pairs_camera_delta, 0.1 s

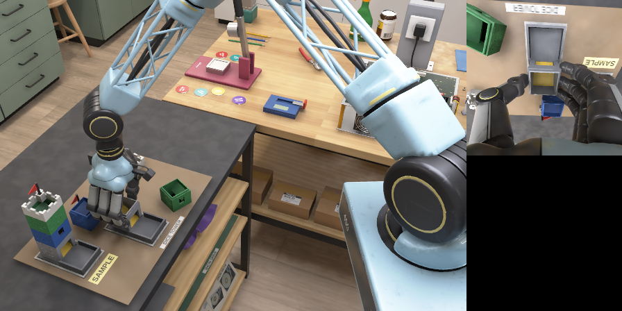R -272 125 1209, 0 75 66, -40 61 -69, 53, tips 0 -40 176, 30 37 178, 0 37 178, -30 37 178. Camera 965, 0 -75 -66

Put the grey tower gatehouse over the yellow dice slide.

position x=+0 y=+2 z=+2 grip=-15 thumb thumb_x=+0 thumb_y=+6 thumb_z=-1 index index_x=+0 index_y=-4 index_z=+0 middle middle_x=+0 middle_y=-4 middle_z=+0 ring ring_x=+0 ring_y=-4 ring_z=+0
